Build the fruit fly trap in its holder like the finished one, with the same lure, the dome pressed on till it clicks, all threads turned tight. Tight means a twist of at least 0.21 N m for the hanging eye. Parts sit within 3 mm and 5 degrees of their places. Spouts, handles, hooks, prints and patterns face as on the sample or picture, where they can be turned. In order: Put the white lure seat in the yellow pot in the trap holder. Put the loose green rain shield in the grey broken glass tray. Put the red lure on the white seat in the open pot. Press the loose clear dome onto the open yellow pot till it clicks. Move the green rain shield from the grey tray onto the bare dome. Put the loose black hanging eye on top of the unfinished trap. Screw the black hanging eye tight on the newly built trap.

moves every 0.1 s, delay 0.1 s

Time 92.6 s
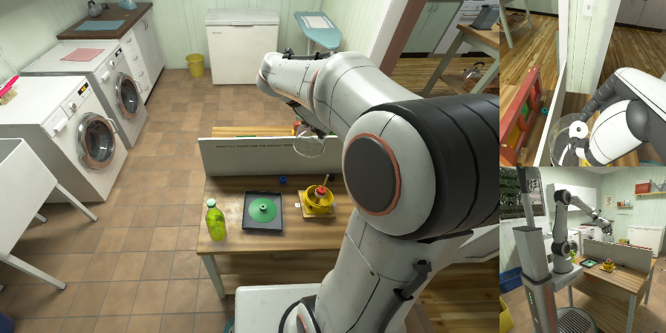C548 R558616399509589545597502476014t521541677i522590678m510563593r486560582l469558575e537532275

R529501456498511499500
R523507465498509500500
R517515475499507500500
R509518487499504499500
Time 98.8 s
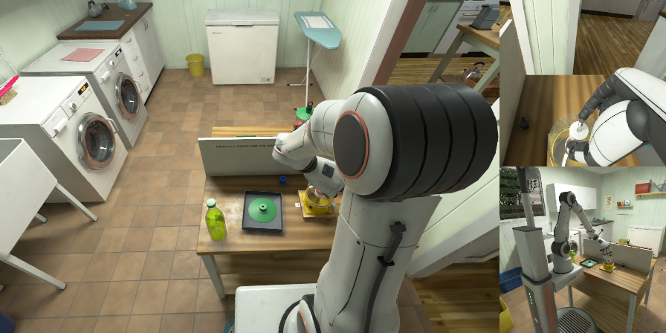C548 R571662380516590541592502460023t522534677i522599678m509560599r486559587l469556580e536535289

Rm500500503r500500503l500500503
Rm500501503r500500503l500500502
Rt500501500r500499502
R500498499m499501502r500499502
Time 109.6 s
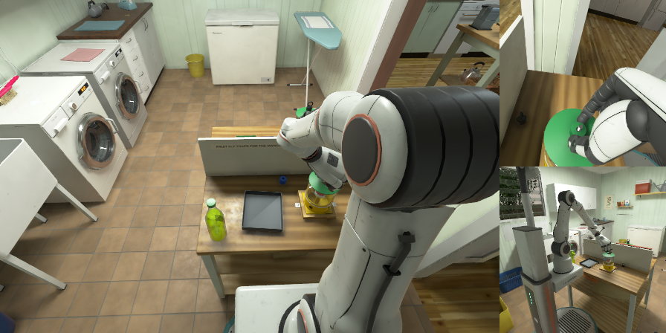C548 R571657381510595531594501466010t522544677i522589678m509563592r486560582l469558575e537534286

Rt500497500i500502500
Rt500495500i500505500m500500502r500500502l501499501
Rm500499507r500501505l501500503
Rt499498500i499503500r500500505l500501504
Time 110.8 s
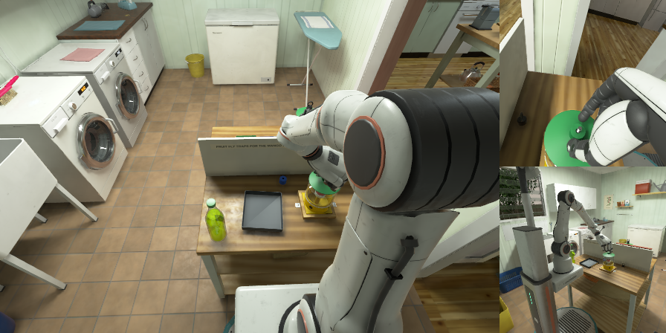C548 R571654381510595531594501467019t521538677i522596678m509561605r486559592l469557582e537534284

R507482505500510505500r500499501l501499501
R509493507500513507500
R511499509501515507500l501499501
R510500508501515507500
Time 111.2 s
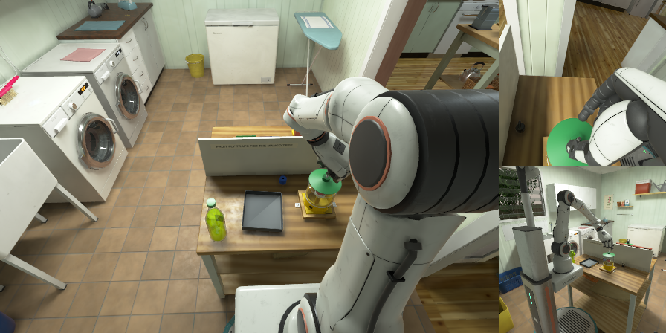C548 R573646383507595530588508454022t521536677i522597678m509562605r486557594l469556584e539534285

R510500508501515507500
R511500508501515507500
R510500508501515507500
R510500508501514507500
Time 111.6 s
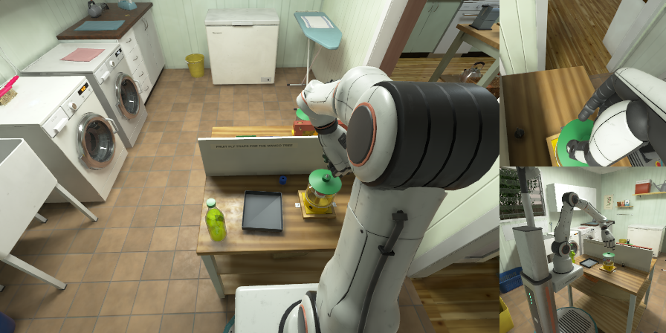C548 R578646387504595530571518432021t521536677i522597678m509562605r486557594l470555584e542537295

R510501507500515507500
R510501507500515508500
R510501508501514507500
R511502508501515507500
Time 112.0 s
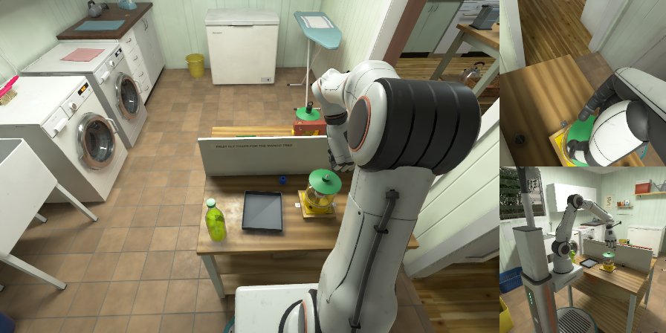C548 R581647390500596529554524420022t521536677i522597678m509562605r486557594l470555584e545540301

R510502507501515507500
R510502507501515507500
R510502507501515507500
R510503508501515508500
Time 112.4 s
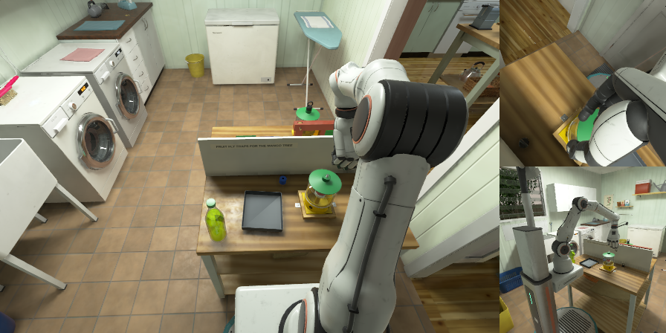C548 R585648394497595530531530410022t521536677i522597678m509562605r486557594l470555584e550545308

R510503508501514508500
R510503507501514507500
R510503507502515507500
R510504507502515508500
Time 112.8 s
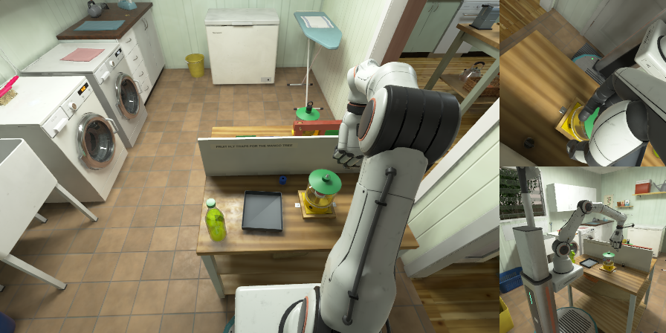C548 R589649398493595532507532406022t521536677i522597678m509562605r486557594l470555584e556550314

R510505507501515508500
R510505507501515508500
R510505507501514507500
R510505507501514508500
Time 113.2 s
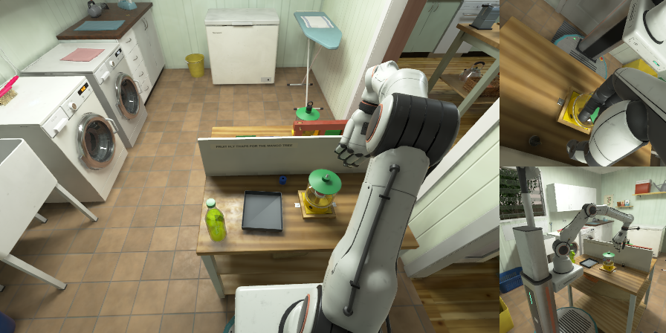C548 R594652403489593535477532408022t521536677i522597678m509562605r486557594l470555584e565558320

R509505507501515508500
R509507507502515508500
R507510505502514508500
R505513504501514508500
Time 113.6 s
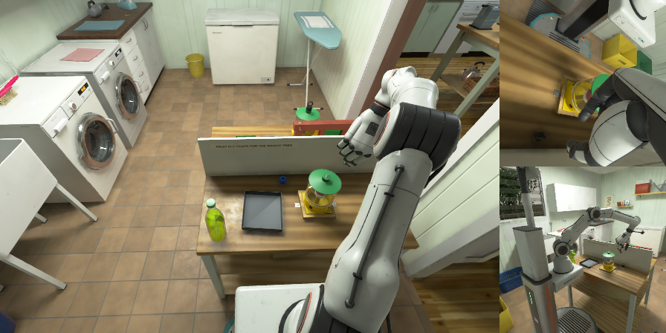C548 R598655406486591539454529416022t521536677i522597678m509562605r486557594l470555584e572564322

R503517503501515508500
R501520502502514508500
R500522501502514508500
R499523500502514508500
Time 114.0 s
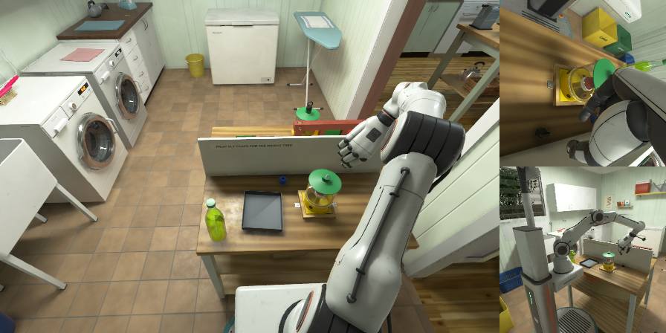C548 R599662408484589542435523427022t521536677i522597678m509562605r486557594l470555584e576568323

R499524500503514509500
R498525500503514509500
R499525500502514509500
R498525501502514509500
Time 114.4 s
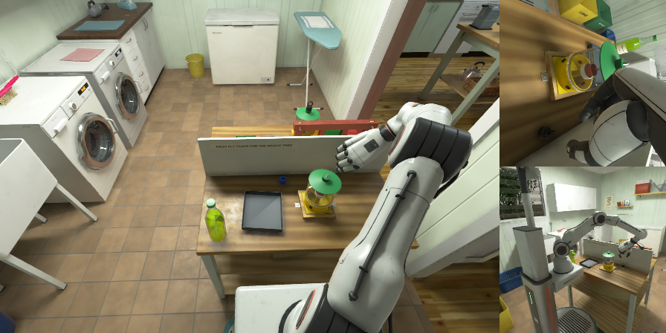C548 R599672410482586547419514443022t521536677i522597678m509562605r486557594l470555584e581571323

R498527502503514509500
R497528503503513508500
R497523502502509506500
R497516502502506504500
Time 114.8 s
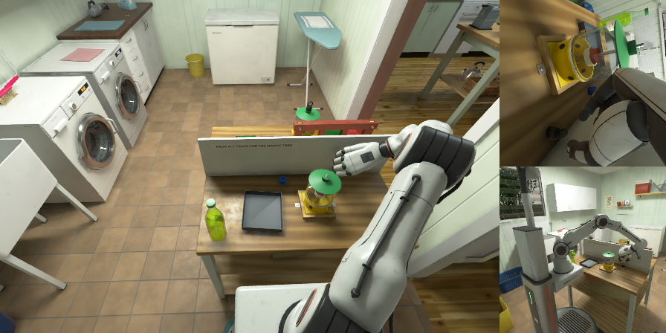C548 R598684412481583553408503462022t521536677i522597678m509562605r486557594l470555584e586576323

R498509501
hold
R499499499
hold
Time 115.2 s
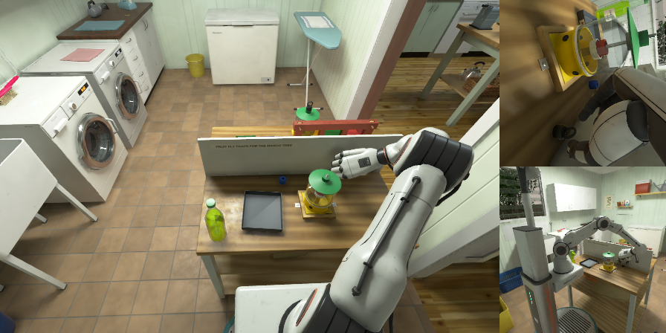C548 R598689413481581555406500467022t521536677i522597678m509562605r486557594l470555584e587579323

hold
hold
hold
R498498498
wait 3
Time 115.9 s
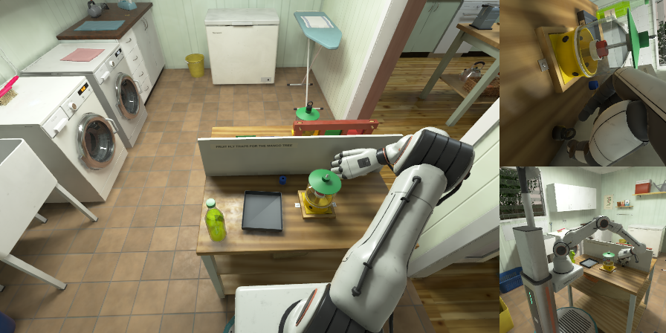C548 R598689412481581555406500467022t521536677i522597678m509562605r486557594l470555584e587578323

R499504501
R499510502
R498516504
R498519504
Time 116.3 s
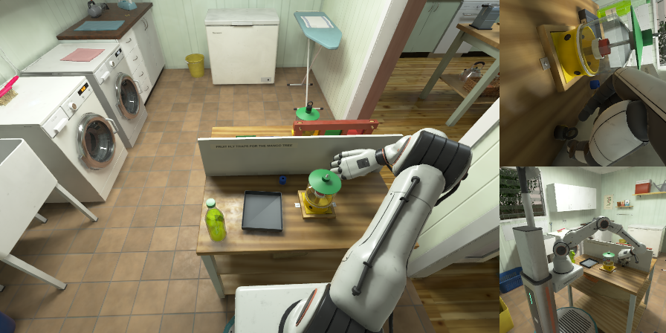C548 R598691413481581555406500467022t521536677i522597678m509562605r486557594l470555584e587580324

R498517504
R498512503
R498509502
R499507501
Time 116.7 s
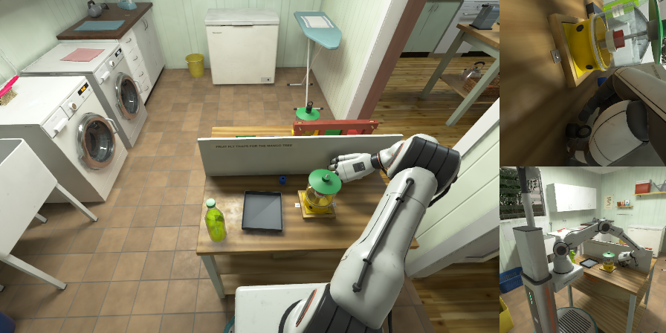C548 R597698415481581555406500467022t521536677i522597678m509562605r486557594l470555584e588585327

R499503500
hold
R499501499
Rt501503500i500497500
Rt501506500i500494500
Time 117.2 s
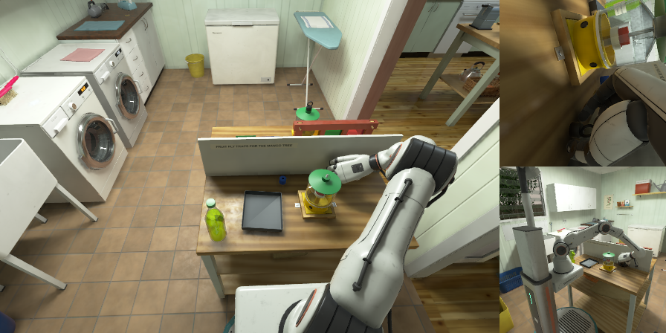C548 R597700416481581556406500467021t521536677i522597678m509562605r486557594l470555584e588587327

hold
Rt501506500i500493500
Rt501505500i501493500
Rt501505500i501492500
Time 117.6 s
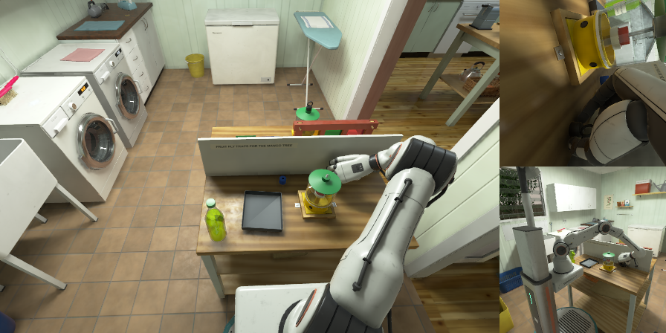C548 R597700416481581556406500467012t521543677i521591679m509562605r486557594l470555584e588587327

Rt501502499i501491499
Rt501504499i501493498m500500499r500500499
Rt501507498i501492497m500500495r500500496l501501497
Rl501501496
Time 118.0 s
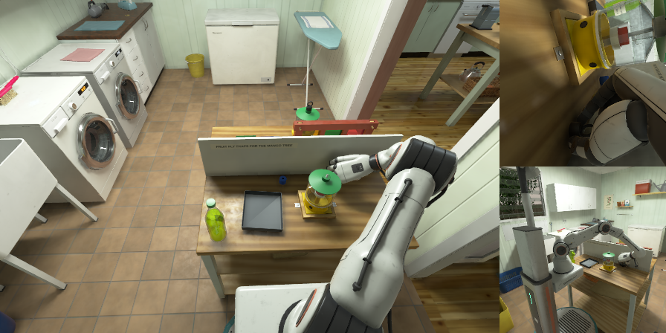C548 R597700416481581556406500467010t521543677i522588679m509562604r486557592l470556584e588587327

Rt501508498i501492498m500500495r500500496
Rm500500496r500500496l500500496
Rm500500496r500500496
R500500498m500500496r500501496l500501497
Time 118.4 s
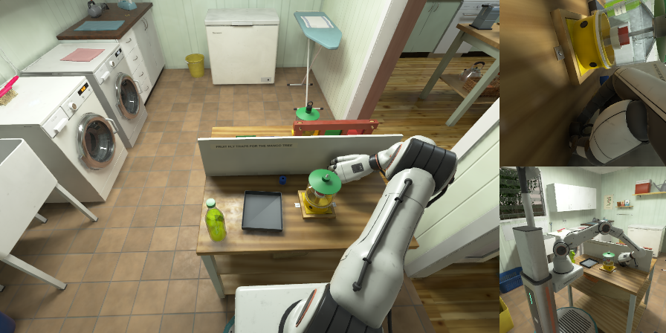C548 R597700416481581556406500467010t521544677i522588679m509563598r486557588l470556579e588587327

R500495497m500500496r500501497l500501497
R501487495
R502474492t501505499i501494498r499502498
R503464489m500500501r499501500l501500501
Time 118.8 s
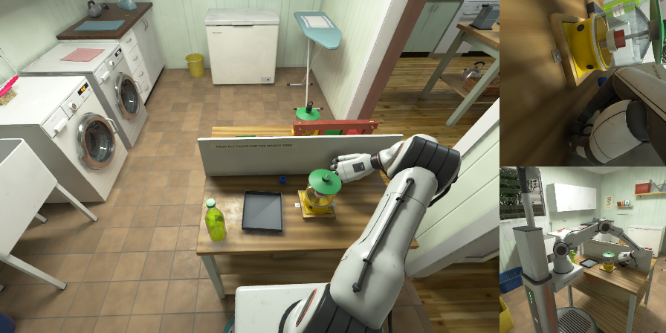C548 R597697415481581556406500467010t521544677i522588679m509563594r486558584l469557576e588585326

R503459490r500501501
R502455492i501494499m500500502r500500502
R501451495
R500450498t500507499i501493499
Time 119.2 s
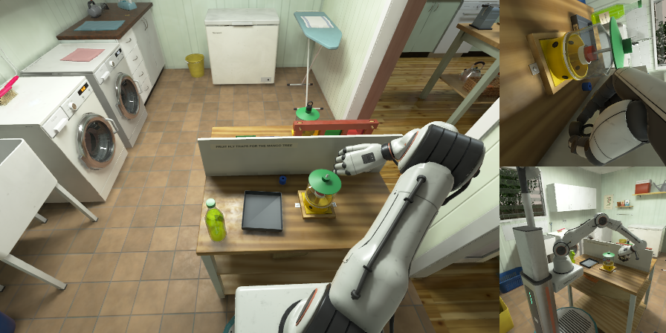C548 R598678411481581556406501467010t521544677i522589679m509563596r486559585l470557577e586573321

R498449498499499500500i501492498m500500499r500500499
R494450494499497500500l500500499
R488453487500494500500m500500498r500501498l500501499
R482462479500490501500l500501499
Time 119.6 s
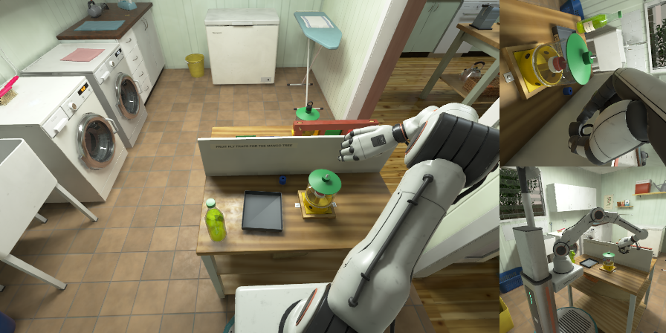C548 R597657409480581555407501464010t521544677i522588679m510563595r486559584l469557576e581563315

R475472472499487501500m500500498
R471481468499485500500
R468488465499483500500
R468491465498483501500
